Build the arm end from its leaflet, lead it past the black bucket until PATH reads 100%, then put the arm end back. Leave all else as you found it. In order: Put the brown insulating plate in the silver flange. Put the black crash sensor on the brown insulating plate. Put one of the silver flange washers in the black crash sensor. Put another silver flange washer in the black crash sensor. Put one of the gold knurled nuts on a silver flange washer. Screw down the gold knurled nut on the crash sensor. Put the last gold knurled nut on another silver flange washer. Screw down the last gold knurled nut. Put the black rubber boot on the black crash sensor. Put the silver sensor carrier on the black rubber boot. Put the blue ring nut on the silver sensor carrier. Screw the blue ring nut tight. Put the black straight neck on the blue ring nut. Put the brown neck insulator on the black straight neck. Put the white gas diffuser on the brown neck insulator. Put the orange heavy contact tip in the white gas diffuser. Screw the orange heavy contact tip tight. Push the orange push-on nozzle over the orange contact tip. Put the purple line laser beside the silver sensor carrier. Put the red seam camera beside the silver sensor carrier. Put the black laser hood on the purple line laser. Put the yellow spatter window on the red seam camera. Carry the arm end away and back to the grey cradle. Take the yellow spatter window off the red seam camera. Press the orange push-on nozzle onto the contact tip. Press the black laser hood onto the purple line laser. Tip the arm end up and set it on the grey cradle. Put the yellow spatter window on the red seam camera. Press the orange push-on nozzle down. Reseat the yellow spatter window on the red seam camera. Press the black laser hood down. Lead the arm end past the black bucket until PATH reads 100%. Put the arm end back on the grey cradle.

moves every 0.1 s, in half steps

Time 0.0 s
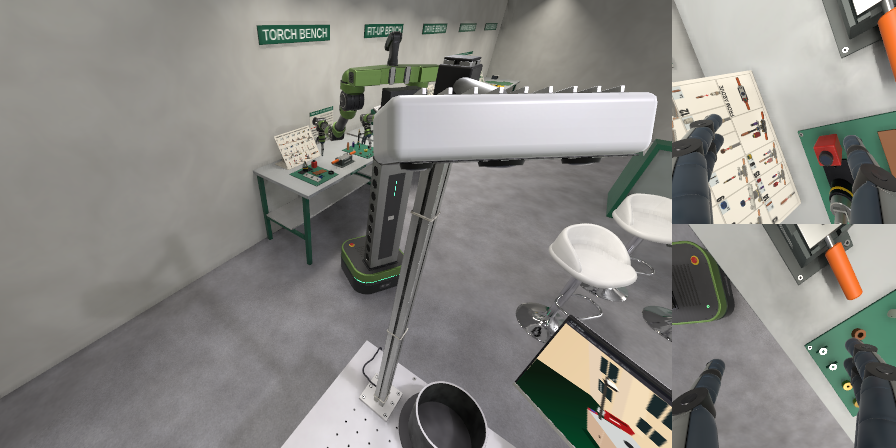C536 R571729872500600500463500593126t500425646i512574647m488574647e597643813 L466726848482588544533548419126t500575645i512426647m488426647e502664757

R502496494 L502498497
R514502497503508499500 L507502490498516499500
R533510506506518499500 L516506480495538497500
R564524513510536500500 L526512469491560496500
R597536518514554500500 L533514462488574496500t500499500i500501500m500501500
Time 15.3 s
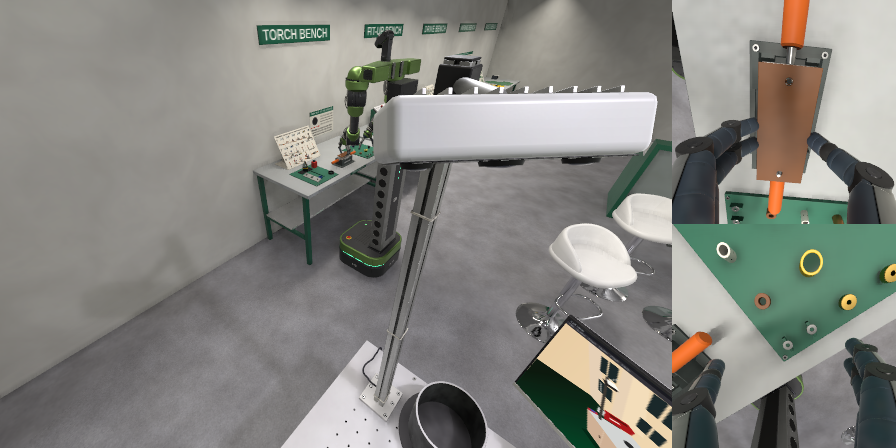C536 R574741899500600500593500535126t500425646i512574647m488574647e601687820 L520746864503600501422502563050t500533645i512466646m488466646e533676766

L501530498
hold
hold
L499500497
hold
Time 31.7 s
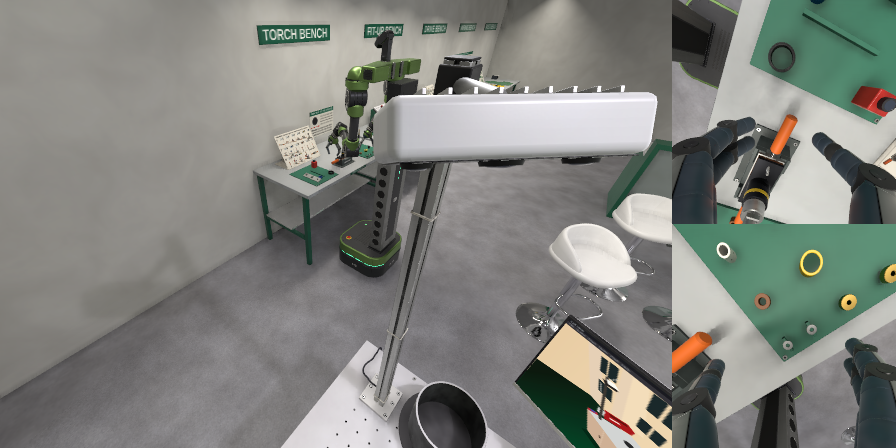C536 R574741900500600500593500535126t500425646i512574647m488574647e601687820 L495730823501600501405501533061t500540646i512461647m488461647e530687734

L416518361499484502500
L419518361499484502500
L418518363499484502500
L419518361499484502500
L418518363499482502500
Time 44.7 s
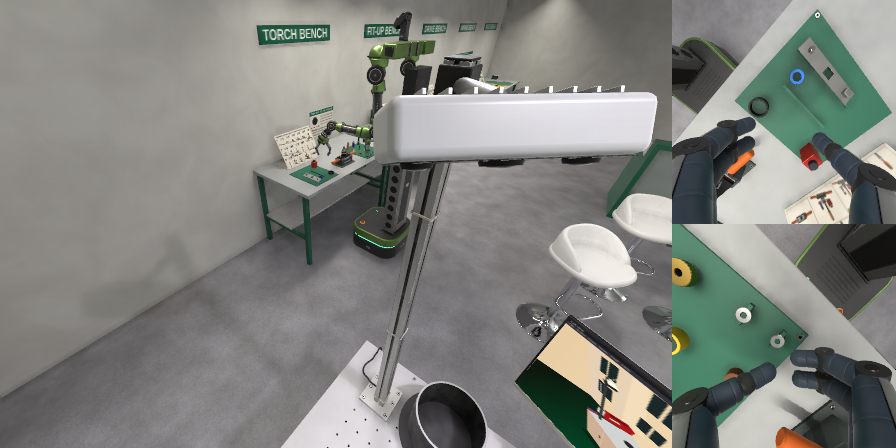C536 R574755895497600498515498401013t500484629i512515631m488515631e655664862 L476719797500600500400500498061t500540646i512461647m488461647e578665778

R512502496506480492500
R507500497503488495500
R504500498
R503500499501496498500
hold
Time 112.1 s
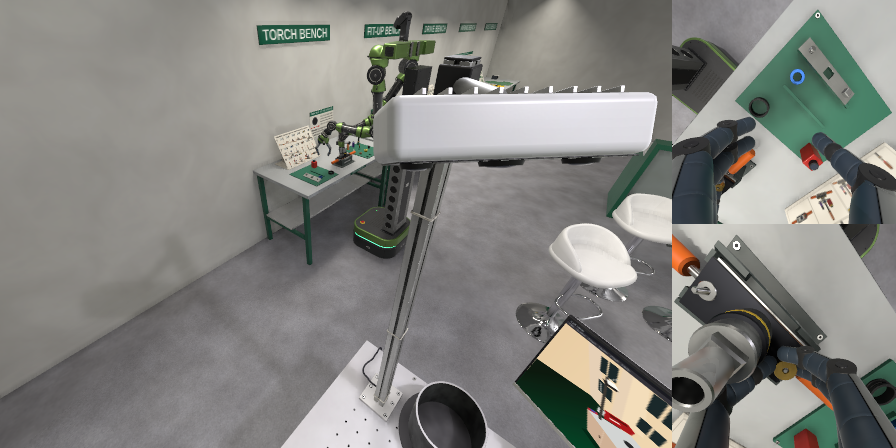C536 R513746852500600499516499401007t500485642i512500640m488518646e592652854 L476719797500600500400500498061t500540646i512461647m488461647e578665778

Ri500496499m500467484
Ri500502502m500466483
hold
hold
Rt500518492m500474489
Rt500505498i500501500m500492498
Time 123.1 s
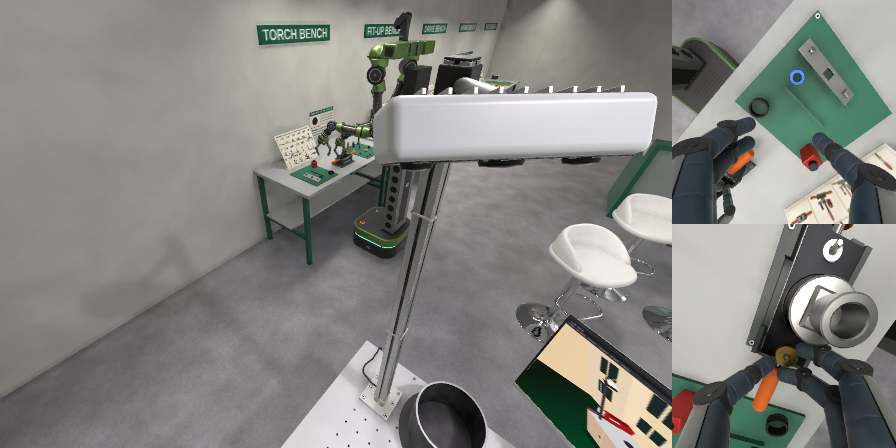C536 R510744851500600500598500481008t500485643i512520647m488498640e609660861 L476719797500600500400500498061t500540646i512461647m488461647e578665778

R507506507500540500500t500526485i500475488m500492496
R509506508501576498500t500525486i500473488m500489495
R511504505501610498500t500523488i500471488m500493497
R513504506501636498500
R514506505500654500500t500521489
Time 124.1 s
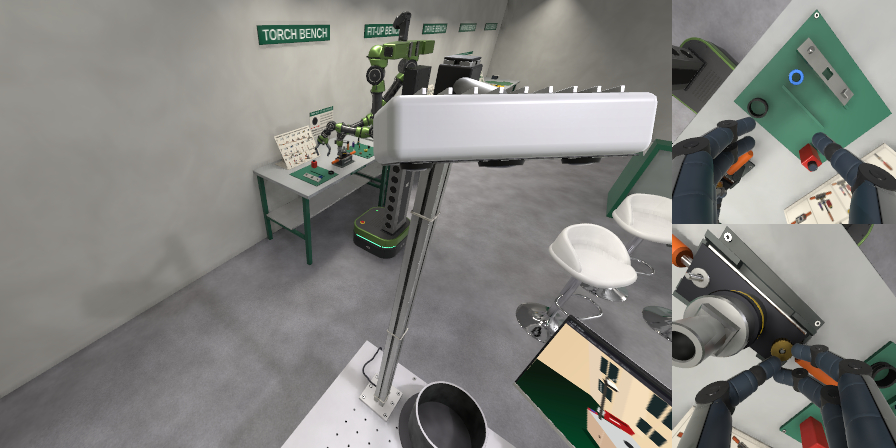C536 R509743851498600499513500401001t500489641i512518646m488495639e588650853 L475719797500600500400500498061t500540646i512461647m488461647e578665778

R521510505502392497500t500497500i500506501m500504501
R519508501501356498500m500504501
R515508503503346499500t500496501i500502500
R510508502502352501500i500499500
R506508502502364501500t500492505i500497500m500514508
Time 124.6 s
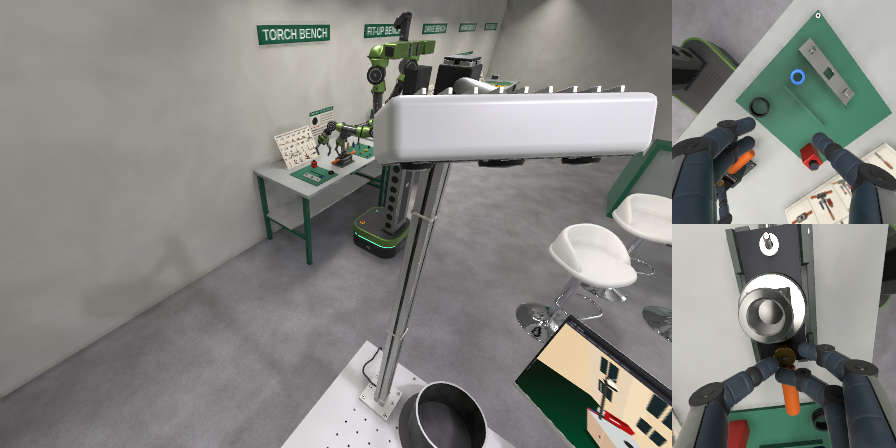C536 R511744851501600500581499442008t500485640i512523647m488497637e604658858 L476719797500600500400500498061t500540646i512461647m488461647e578665778

R503506502501400503500t500490506i500489500
R503506502501440503500t500497503i500496499m500512508
Rt500503500i500497498m500510507
R507508500500492500500t500507499i500495498m500508507
R507508500500526500500t500506498i500494498
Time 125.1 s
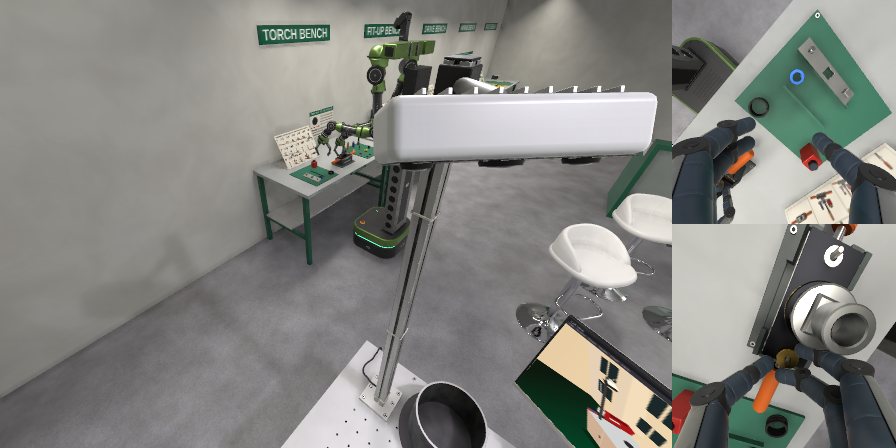C536 R510744852499600500598501481010t500482644i512520646m488497638e609660861 L476719797500600500400500498061t500540646i512461647m488461647e578665778

R507508500500562500500t500505498i500494498m500507506
R506508502500598500500t500505499i500493498m500506506
R505508503499628497500t500506498i500493498m500506505
R507508505501648498500t500507498i500493498m500505505
R507510507501662498500t500508497i500493498m500503503
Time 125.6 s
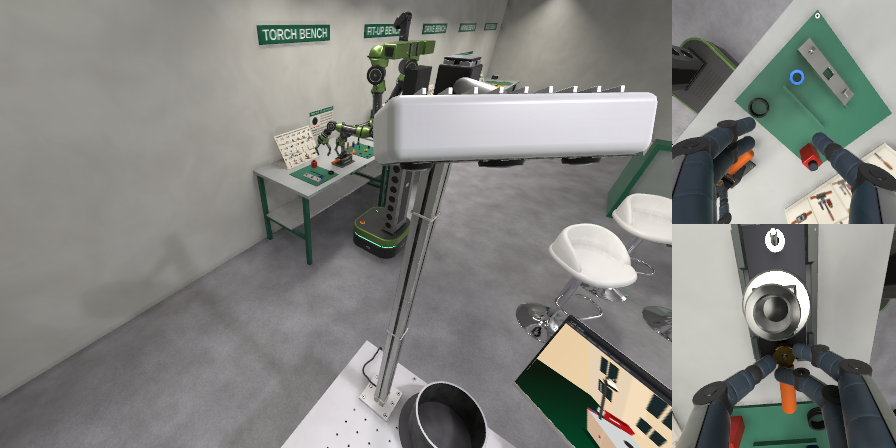C536 R510744851500600498572499431007t500483644i512518646m488497640e602658858 L476719797500600500400500498061t500540646i512461647m488461647e578665778

R510508507503658499500t500509497i500492498m500501502
R513506506506618499500t500510497m500499500
Ri500492498m500497499
R517500504t500511496i500491497m500495498
Rt500511495i500489496m500499500
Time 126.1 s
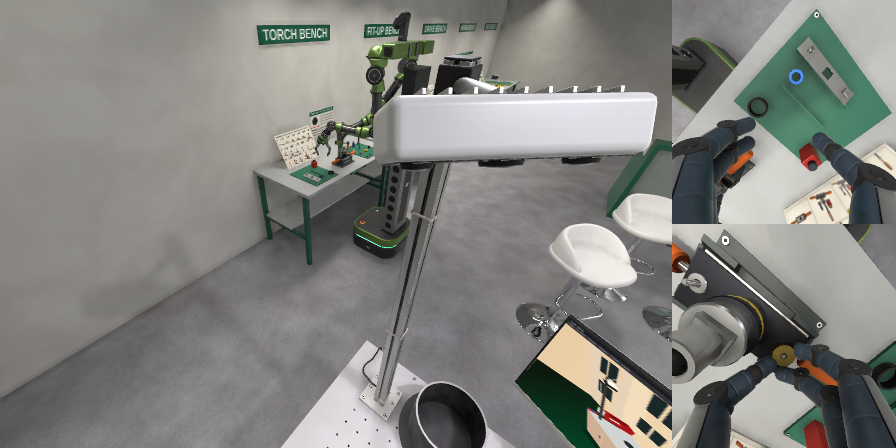C536 R510745852499600500510500400006t500484644i512518646m488496641e588650853 L475719797500600500400500498061t500540646i512461647m488461647e578665778

Rt500512495i500488496
Rt500513495i500487496
Rt500513494i500486495m500499500
Rt500514494i500485495m500498499
Rt500507498i500493498m500499500
Rt500499500i500501500m500501500
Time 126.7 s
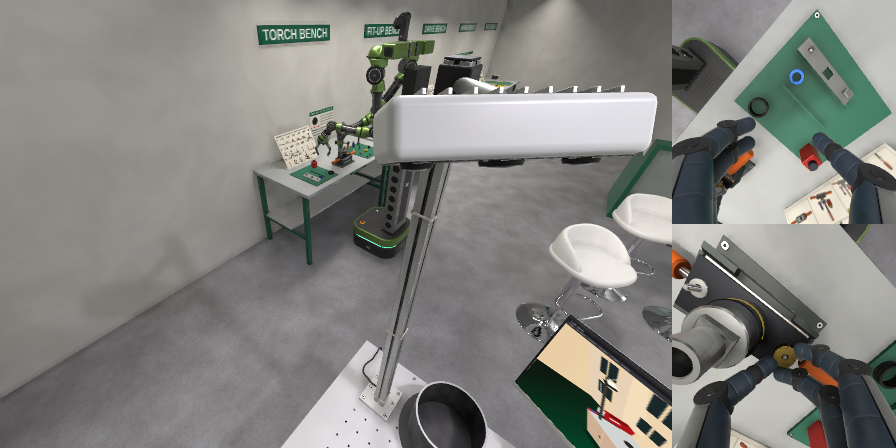C536 R510744852499600500508500400007t500483644i512520647m488495640e587649853 L476719797500600500400500498061t500540646i512461647m488461647e578665778

Rt500498500i500502500m500502500
Rt500497500i500503500m500504501
Rt500497500i500504500m500506501
Rt500495501m500516504
Rt500495501i500501500m500527506
Rt500497501i500499500m500534507
Rt500500501m500537508
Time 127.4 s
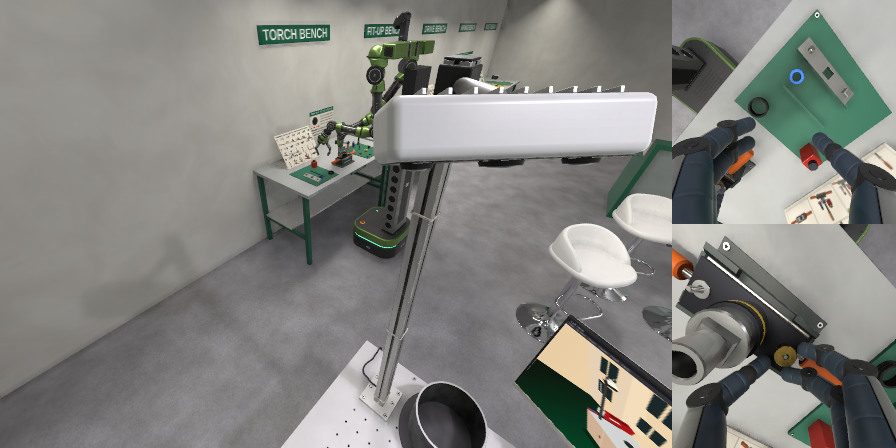C536 R510744852499600500508500400023t500477645i512523647m488511642e587649853 L476719797500600500400500498061t500540646i512461647m488461647e578665778

Rm500537508
R503500499500470500500m500515503
R498498499498424499500m500495500
R500500500498378499500m500487500
R502500501500350500500m500488499
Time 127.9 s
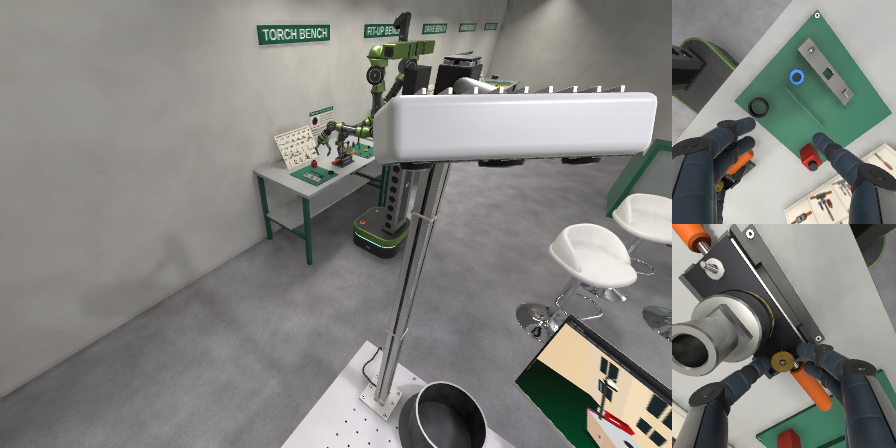C536 R511745851501600499545499410030t500478645i512522647m488527647e593653854 L476719797500600500400500498061t500540646i512461647m488461647e578665778

R503498502501346503500
R502496501501354506500
R499496502501368506500t500503500i500496500m500497500
R497496501501404506500t500510500i500489500m500489500
Rt500507498i500495499m500496499
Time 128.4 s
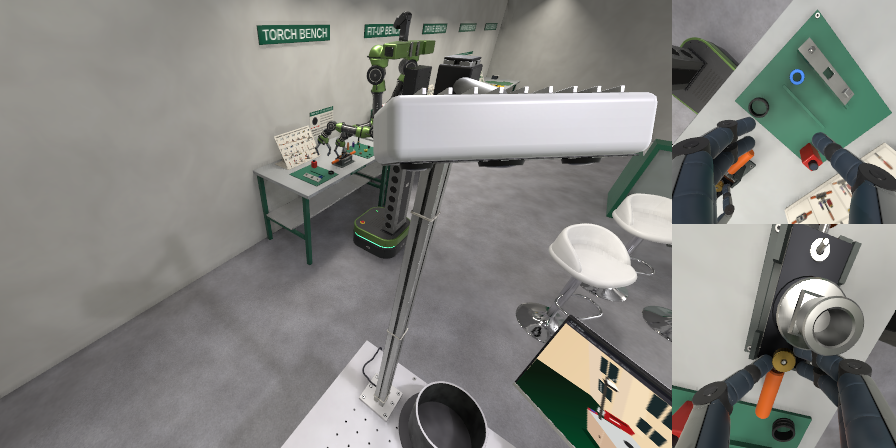C536 R511745851501600500597499476019t500481646i512517647m488518647e608660860 L476719797500600500400500498061t500540646i512461647m488461647e578665778

Rt500517493i500487495m500487496
R502498501499496502500t500526485i500479490m500482491
R504498501499530502500t500524487i500479490
R504496501500566500500t500525487i500477490m500481492
R504496501500602500500t500528485i500474488m500479491
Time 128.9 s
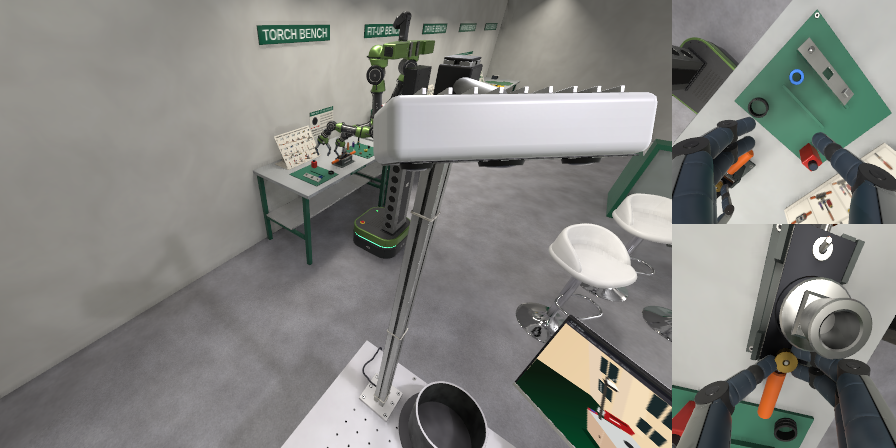C536 R511745852500600500594500465013t500485644i512517646m488513644e608660860 L476719797500600500400500498061t500540646i512461647m488461647e578665778

R506496502500630500500
R507496505502652501500t500528484m500484492
R510498507502664501500i500472487m500491496
R513498509504656501500i500470485m500500501
R516498509506612499500t500526486i500472486m500498499
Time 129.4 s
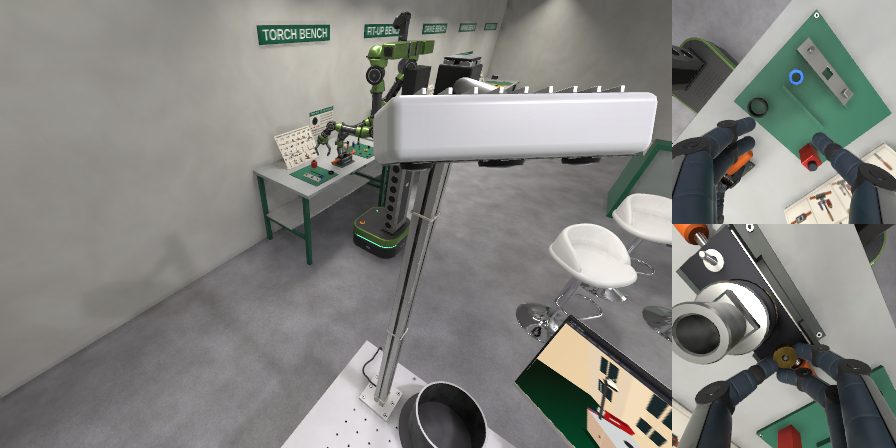C536 R510745852499600498527498404005t500487642i512519647m488500640e594653855 L475719797500600500400500498061t500540646i512461647m488461647e578665778

R515498503506566499500
Rt500522488i500469485m500496497
R518500503t500520490
hold
hold
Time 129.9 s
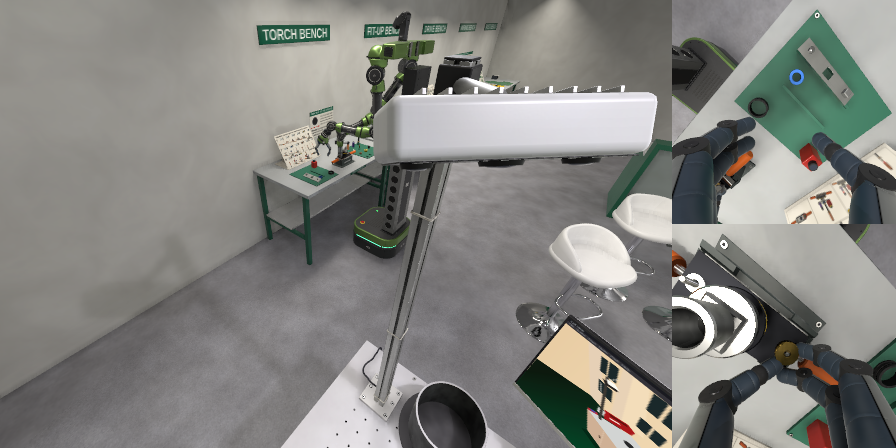C536 R510744852499600500508500400001t500491641i512520647m488499638e587649853 L476719797500600500400500498061t500540646i512461647m488461647e578665778

Rt500518491i500467484m500497499
R515504503t500515493i500472487m500499500
R513504502t500511495i500475489m500502501
R510506502t500509497i500477490m500504502
R509506501t500507498i500479491m500505502
R508504503t500506498m500505502
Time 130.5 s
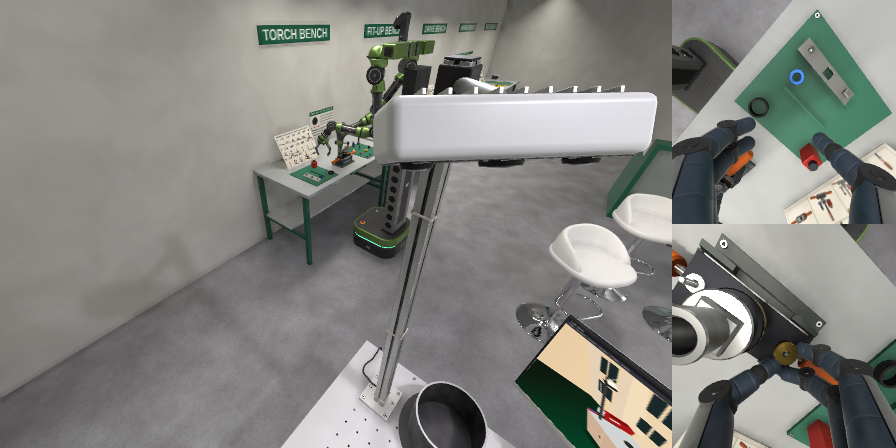C536 R509744852499600500508500400005t500489643i512520647m488503641e586648853 L476719797500600500400500498061t500540646i512461647m488461647e578665778

R506504502t500506498i500478490m500504502
R506504502i500479491
R503502502t500507498i500480492
hold
R503500502i500482493
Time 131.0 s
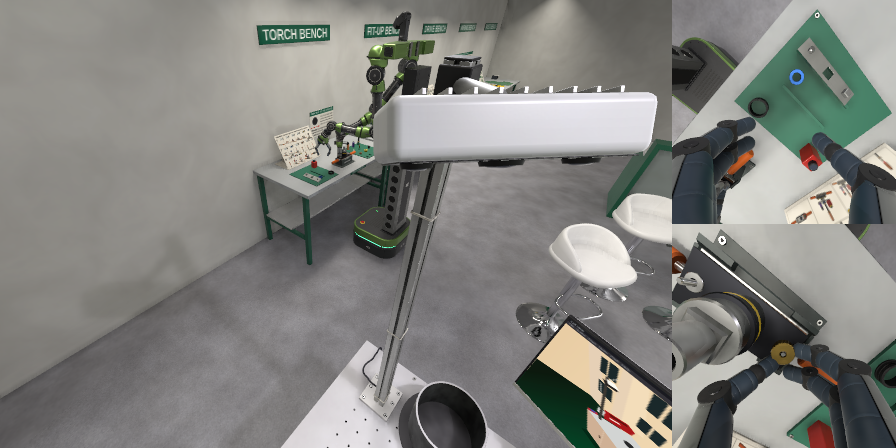C536 R509745852500600500508500400008t500486644i512517646m488506642e584647852 L476719797500600500400500498061t500540646i512461647m488461647e578665778

R503500502t500506498i500489496
Rt500502499i500497499
R503498502t500499500i500501500m500501500
Rt500498500i500502500m500503500
Rt500497500i500503500m500504500
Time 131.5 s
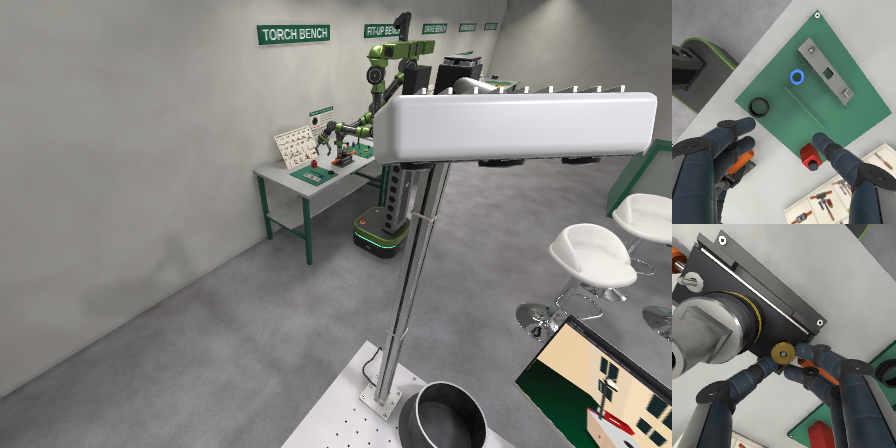C536 R509745852500600501508501400012t500484644i512520646m488507642e582646852 L476719797500600500400500498061t500540646i512461647m488461647e578665778

Rt500497500i500503500
hold
Rt500498500i500501500m500503501
Rt500493501i500504500m500511503
Rt500490501i500505500m500516504
Rt500491501i500505500m500515503
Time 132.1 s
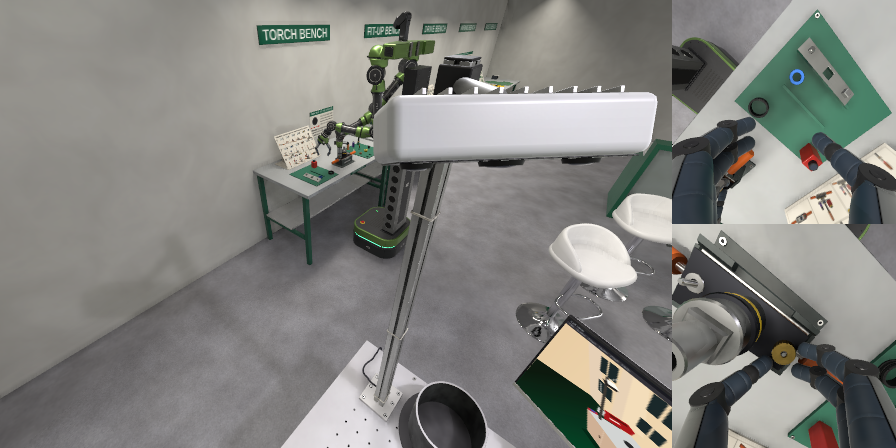C536 R509745852500600501507501400027t500477645i512525646m488517645e582646852 L476719797500600500400500498061t500540646i512461647m488461647e578665778

hold
Rt500497500m500505501
hold
hold
Rm500501500
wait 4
R513496502497472501500t500505500i500495500m500495500
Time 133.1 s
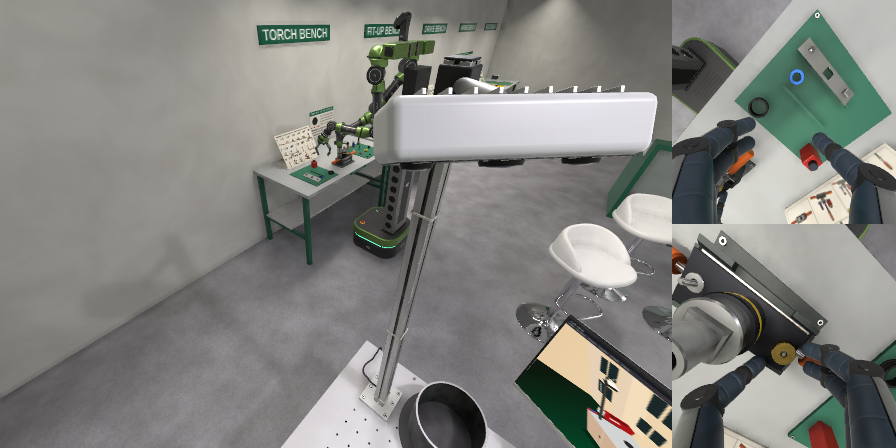C536 R509745852500600501508501400039t500471645i512528646m488528647e582646852 L476719797500600500400500498061t500540646i512461647m488461647e578665778

R522494503497444501500
R524494504497422501500t500505500
R518494505499420502500t500503499
R509496504501440503500t500514495i500490497m500490497
Rt500507500i500493500m500493500
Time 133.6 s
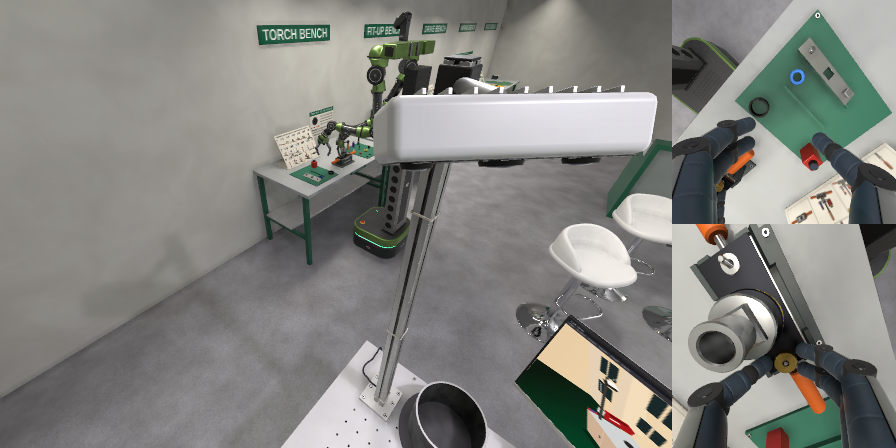C536 R511745852500600499549499413020t500482643i512519645m488519645e597655856 L476719797500600500400500498061t500540646i512461647m488461647e578665778

Rt500507501i500492500m500492500
R501498498500500500500t500507497i500494498m500493498
R503500499500522500500t500520490i500485494m500484493
R503500499500544500500t500527483i500479489m500478489
R503498499500560500500t500526485i500481491m500480490
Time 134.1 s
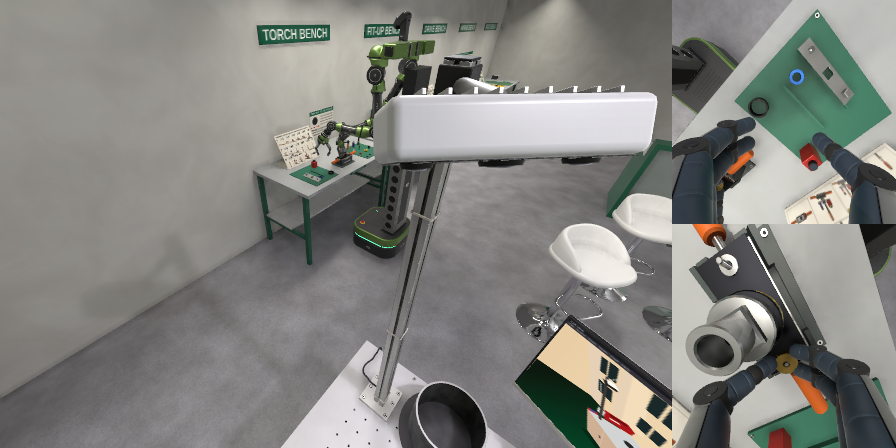C536 R511745853500600499541499409013t500485643i512514644m488517645e597655856 L476719797500600500400500498061t500540646i512461647m488461647e578665778

R503496499500566500500t500527485i500479491m500477490
R503496499500552500500i500480492m500476490
Ri500482492m500475489
R500496500500516500500t500525487i500483493m500474489
hold
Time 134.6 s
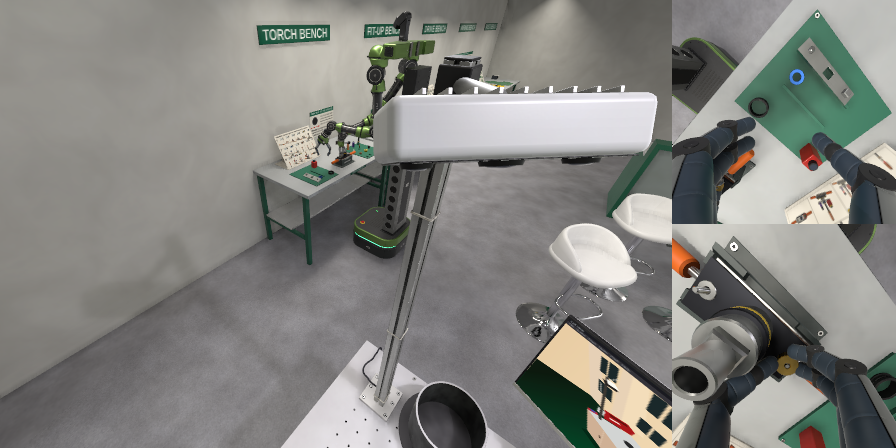C536 R512745853500600499516499401012t500486642i512512644m488518646e591651854 L476719797500600500400500498061t500540646i512461647m488461647e578665778

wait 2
Rt500520491i500487494m500480492
Rt500507497i500495498m500493498
Rt500499500i500501500m500501500
Rt500498500i500502500m500502500
Rt500497500i500503500m500503500
R500498500t500497500i500503500m500504500
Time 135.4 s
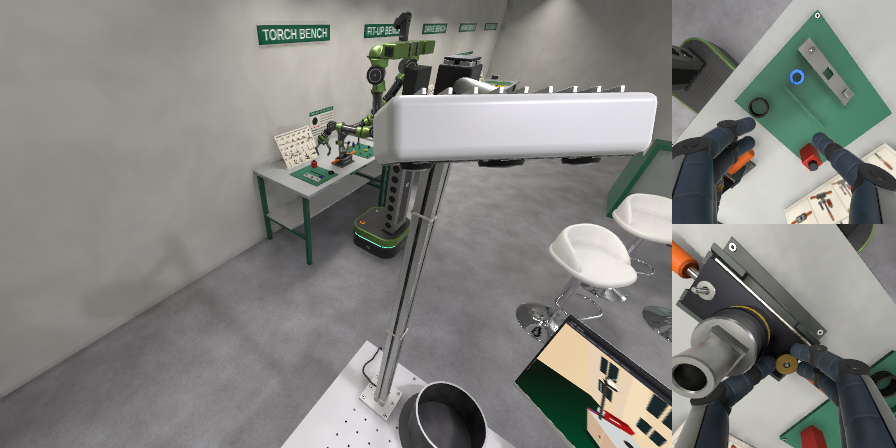C536 R512745853500600499515499401018t500482643i512516645m488520646e590651854 L476719797500600500400500498061t500540646i512461647m488461647e578665778

Rt500493501i500508500m500504500
Rt500494502i500510501m500504500
Rt500495502
Rt500497501i500504501
Rt500498501
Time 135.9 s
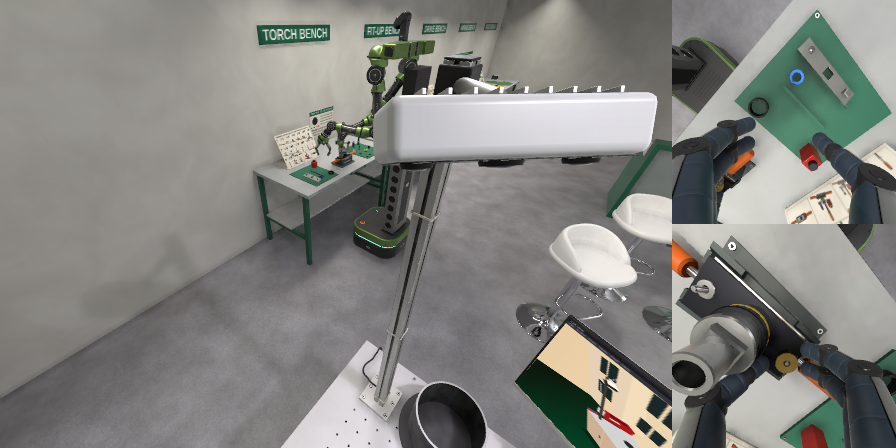C536 R511745853500600499515499401034t500475645i512526646m488525646e590651854 L476719797500600500400500498061t500540646i512461647m488461647e578665778

hold
R503492499i500499500
R503464499
R503430499
R503392502
R508370506
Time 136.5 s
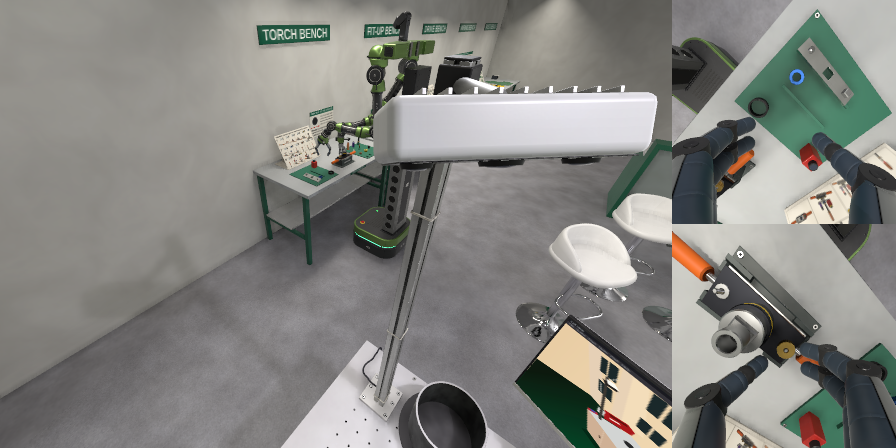C536 R511734853500600499515499401034t500474645i512525646m488525646e594653855 L476719797500600500400500498061t500540646i512461647m488461647e578665778

R525372520
R549390539
R578434564
R597476582500498500500
R610512594
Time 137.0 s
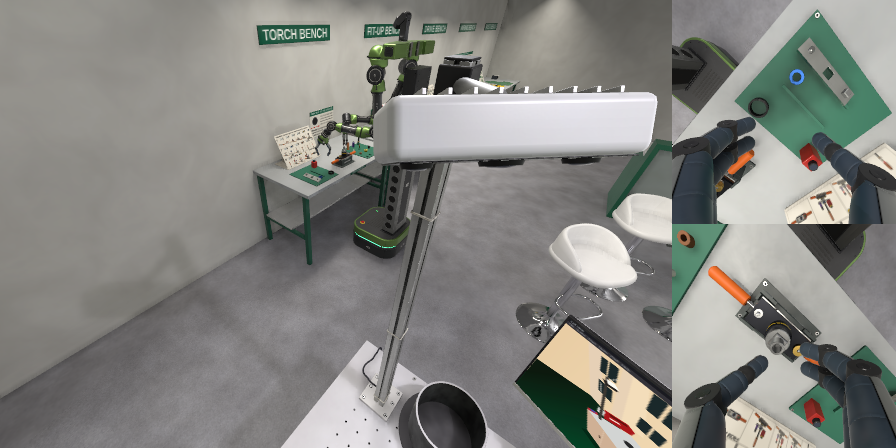C536 R522719862499600499515499401034t500474645i512525646m488525646e608660860 L476719797500600500400500498061t500540646i512461647m488461647e578665778

R615532597
R615542597
R615546597
R615548597
R614548596503498499500
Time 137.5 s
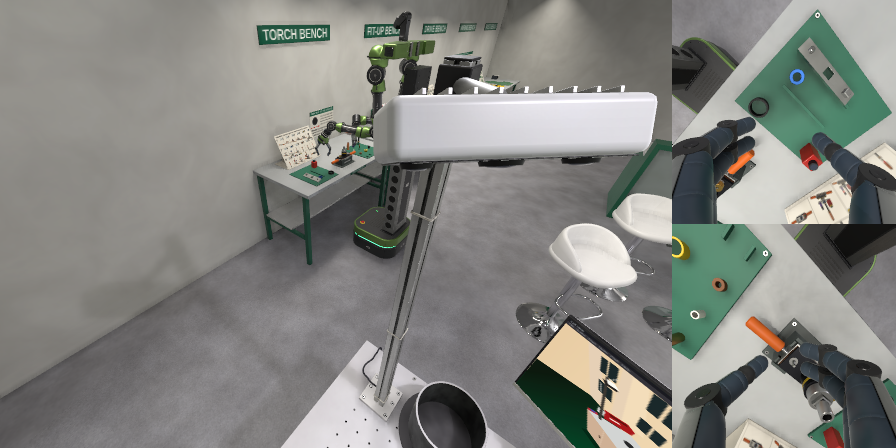C536 R543727880500600499516499401034t500474645i512525646m488525646e630665865 L476719797500600500400500498061t500540646i512461647m488461647e578665778

R614548596
R614546596
R614546596
R614546596500498500500
R614548596
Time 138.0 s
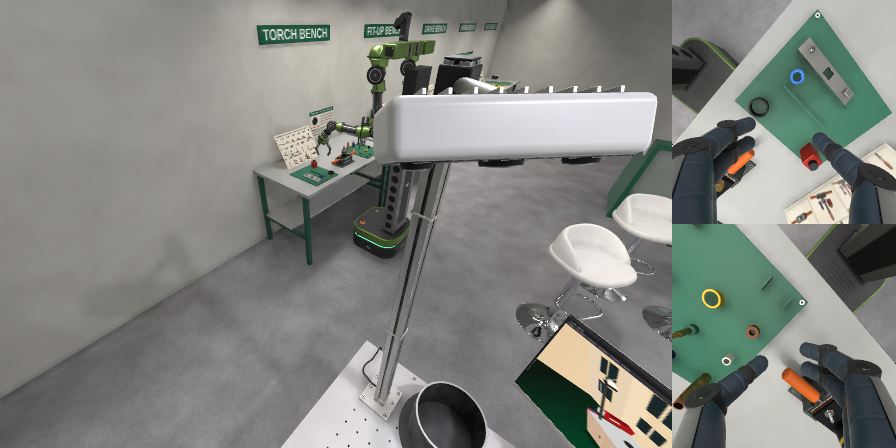C536 R564736899500600499517499402034t500474645i512525646m488525646e649665864 L476719797500600500400500498061t500540646i512461647m488461647e578665778

R614548596
R614548596
R614548596
R614548596
R612548595503498499500
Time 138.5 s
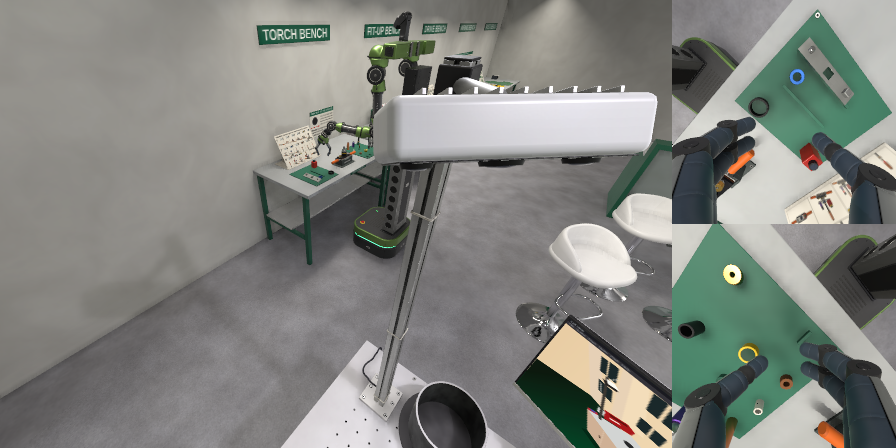C536 R585746917500600498518498402034t500474645i512525646m488525646e656663855 L476719797500600500400500498061t500540646i512461647m488461647e578665778

R610546594
R604544589
R588536576
R568528560
R546520542
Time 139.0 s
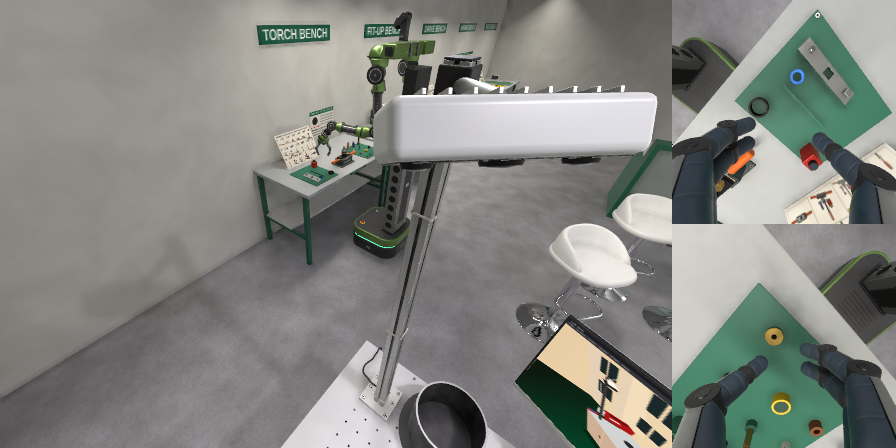C536 R602753932500600498519498402034t500474645i512525646m488525646e650663849 L476719797500600500400500498061t500540646i512461647m488461647e578665778

R532512527
R520508516
hold
hold
hold
hold
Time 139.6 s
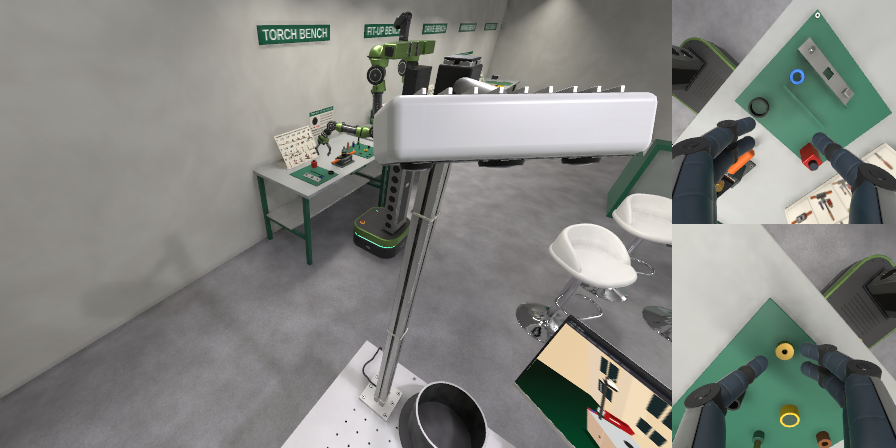C536 R606754935500600499518499402034t500474645i512525646m488525646e648663849 L476719797500600500400500498061t500540646i512461647m488461647e578665778

hold
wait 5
R500518500502500501500
R500534500
R500542500
R500538500
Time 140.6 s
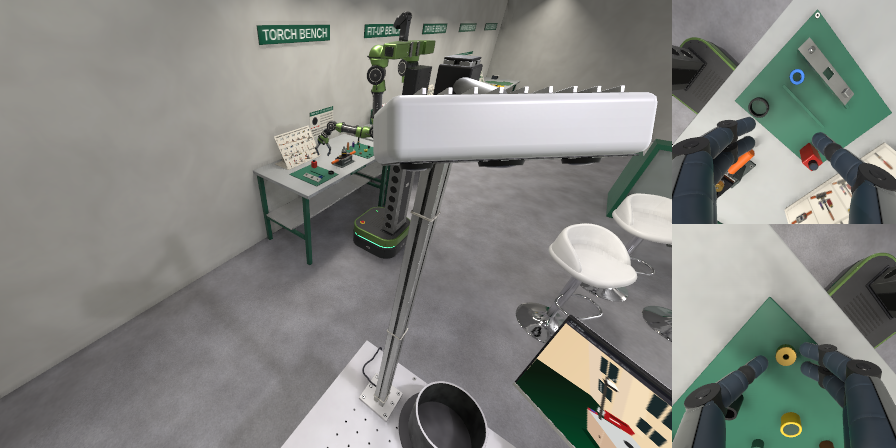C536 R605759935500600500519500402034t500474645i512525646m488525646e647664851 L476719797500600500400500498061t500540646i512461647m488461647e578665778

R501526498
hold
hold
Rt500504500i500496500m500497500
Rt500512500i500489500m500489500
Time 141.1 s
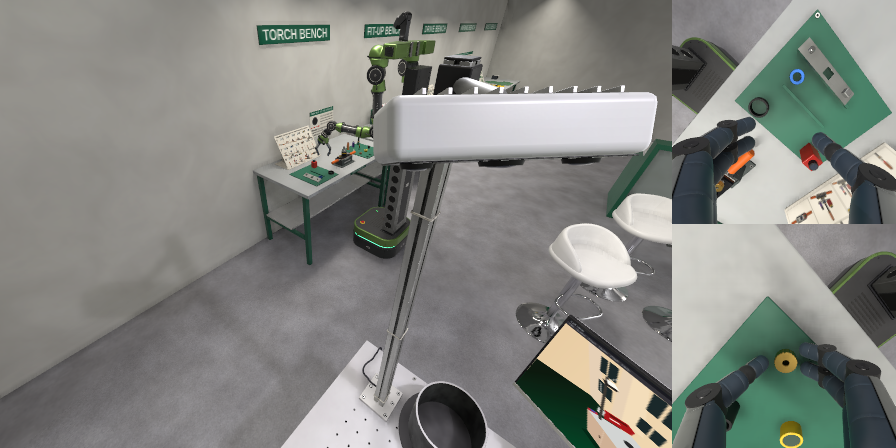C536 R605761935500600500519500402031t500476645i512524646m488524646e646664852 L476719797500600500400500498061t500540646i512461647m488461647e578665778

Rt500512500i500489500
Rt500507500i500489500m500489500
Rt500501500i500501500m500499500
Rt500506497i500496498m500497498
Rt500513494i500492496m500493496
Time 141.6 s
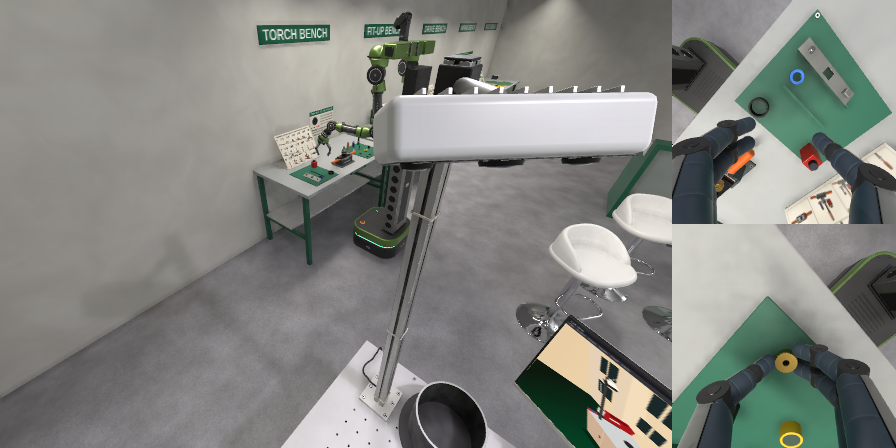C536 R605761935500600500519500402016t500484645i512517647m488517646e646664852 L476719797500600500400500498061t500540646i512461647m488461647e578665778

Rt500517492i500487495m500489495
Rt500515494
Rm500488496
hold
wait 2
R501492498
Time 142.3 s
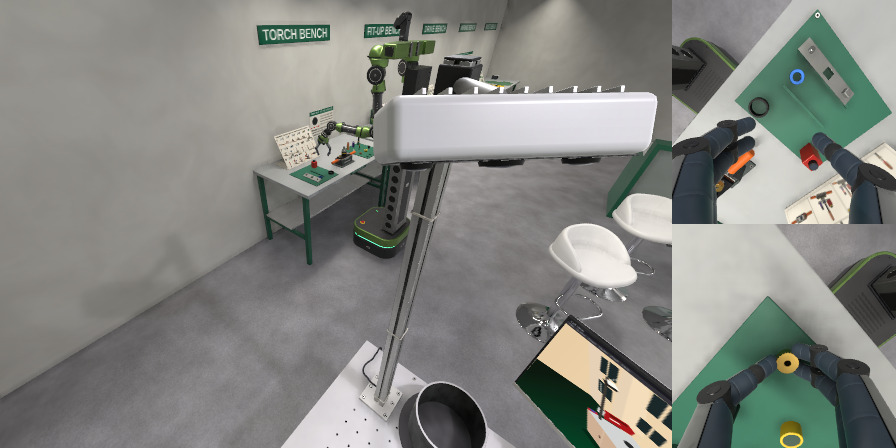C536 R605762935500600500519500402014t500485644i512517646m488517646e646664852 L476719797500600500400500498061t500540646i512461647m488461647e578665778

R501482498
R501472498
R501468498
R503474499
hold
